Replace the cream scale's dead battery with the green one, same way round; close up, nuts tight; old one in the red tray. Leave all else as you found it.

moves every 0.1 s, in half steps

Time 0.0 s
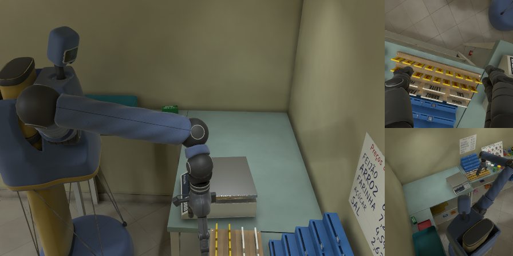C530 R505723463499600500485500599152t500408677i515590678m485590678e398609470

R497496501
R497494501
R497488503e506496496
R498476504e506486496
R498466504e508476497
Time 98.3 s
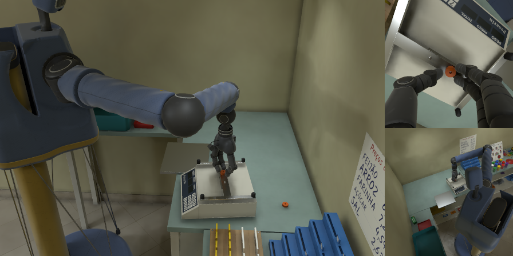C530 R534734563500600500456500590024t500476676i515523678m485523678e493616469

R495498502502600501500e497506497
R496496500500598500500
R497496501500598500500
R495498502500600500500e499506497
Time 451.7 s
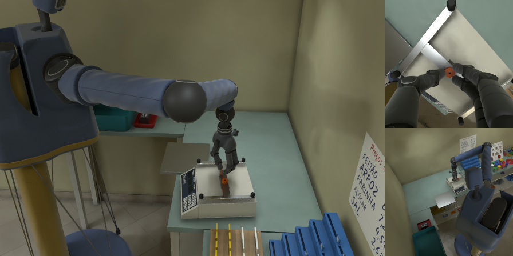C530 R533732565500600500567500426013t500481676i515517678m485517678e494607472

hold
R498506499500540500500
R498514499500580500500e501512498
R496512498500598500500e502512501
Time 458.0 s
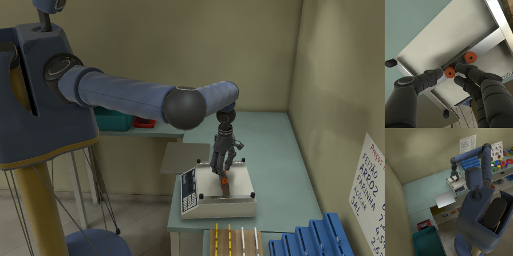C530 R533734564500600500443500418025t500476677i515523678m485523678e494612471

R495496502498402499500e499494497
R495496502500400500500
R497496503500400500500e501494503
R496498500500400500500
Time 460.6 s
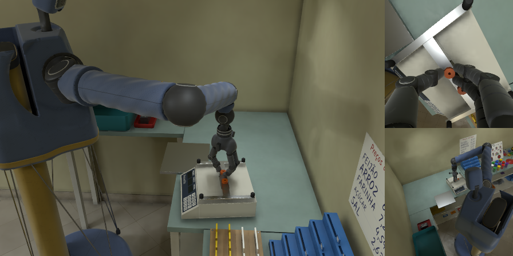C530 R532734564500600500580500441017t500479676i515518677m485518677e494610471

R499496502500520500500
R500496500500530500500i500494498m500494498
R500496500500556500500t500511496e500502500
R500496500500582500500
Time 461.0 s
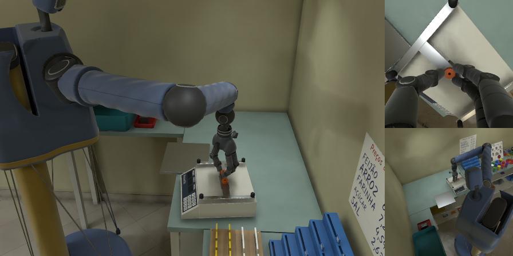C530 R533735564500600500563500422015t500479676i515517677m485517677e494610471

R500496500500594500500
R500496500500596500500m500494498e499506497
R500496500500598500500
R500496500500598500500
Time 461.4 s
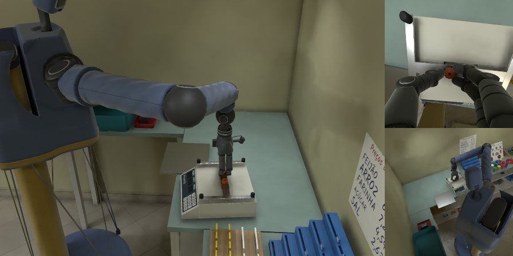C530 R533735564500600500499500400015t500480676i515517677m485517677e494611471

R500496500501596498500e496508494
R500496500500596500500
R500496500500598500500
R498496499500598500500e499506497
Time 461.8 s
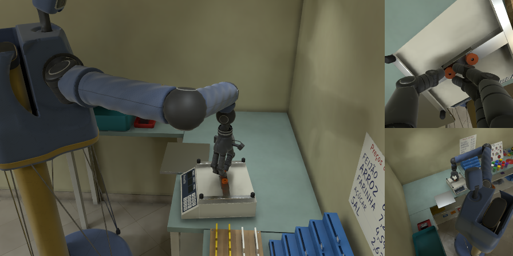C530 R533735564500600500435500424015t500480676i515517677m485518677e494613471

R498494499500600500500
R498496499500600500500
R498496499500598500500e498510495
R498494499501598498500
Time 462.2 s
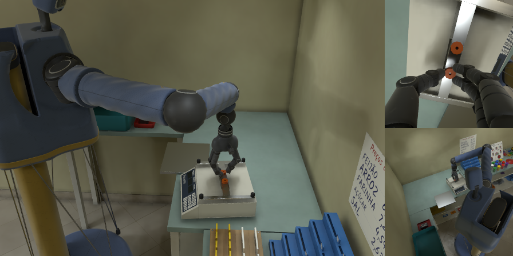C530 R534735564500600500401500487015t500480676i515517677m485518677e494614470

R496496498501596498500e494502493
R496496498502596501500
R498494499502596501500t500509497m500492497
R497496501500596500500
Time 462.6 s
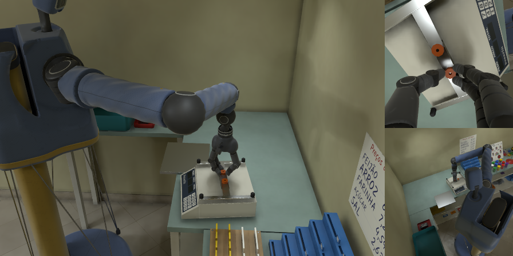C530 R533735564500600500416500555015t500481676i515518677m485518677e493615469

R496496500500596500500e499504497
R496496500500596500500
R497496501500598500500
R497496501502596501500e498506499
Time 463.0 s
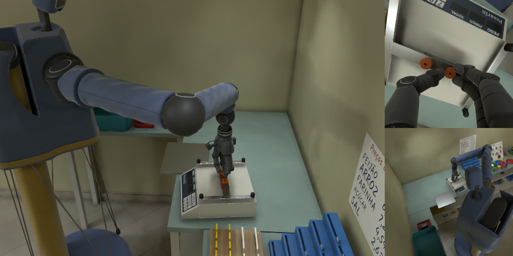C530 R533735563500600500472500596015t500481676i515518677m485518677e493616469

R497494501502596501500
R497494501500596500500
R497496503500596500500e500506500
R498496504501596498500
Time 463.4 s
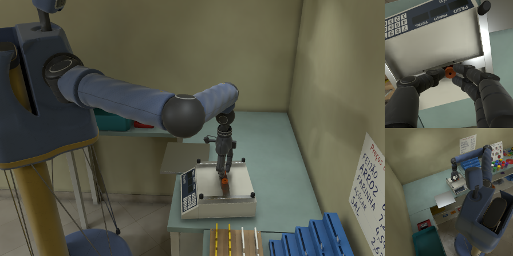C530 R533735563500600500540500591015t500481676i515518677m485518677e493617469

R498496504501598498500
R499496502502596501500e497504497
R499496502502596501500
R499494502500598500500
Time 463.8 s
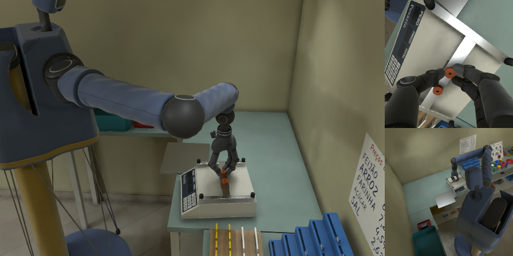C530 R532735564500600500590500543014t500480676i515518677m485517677e493618469

R499496502501592498500
R499496502501560498500e497500497
R500494500500524500500
hold
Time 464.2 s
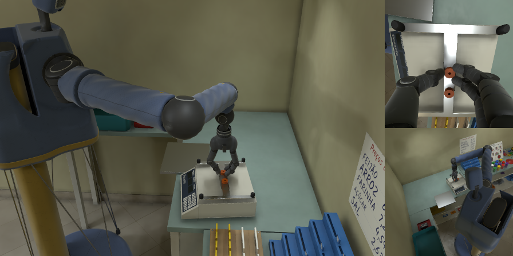C530 R532734564500600500600500499015t500480676i515517677m485517677e493618469

hold
Rt500506498i500497499m500497499
R500496500501494498500t500501500i500499500m500499500
R500492500501492498500t500499500i500501500m500501500
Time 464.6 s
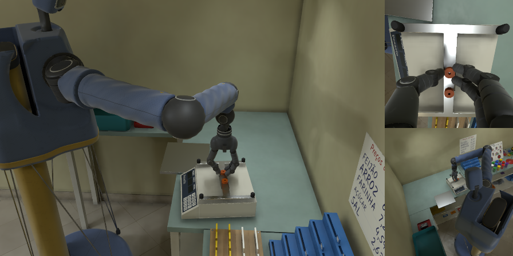C530 R532734564500600500600500500016t500479677i515517677m485517677e493618468

R497490501498484499500t500498500i500503500m500503500
R497492501498452499500i500503500
R497496501500420500500
R496498498500406500500t500499499i500502500m500502500e495498496
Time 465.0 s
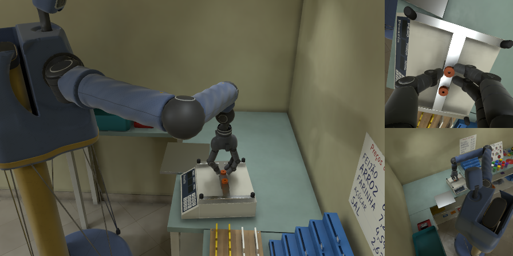C530 R533734564500600500595500532020t500477677i515520677m485519677e493618468

R498496499498402499500t500499500i500502501m500502501
R500494500498402499500t500499500m500503501
R499496502498400499500e502498501
R498498499500400500500i500501500
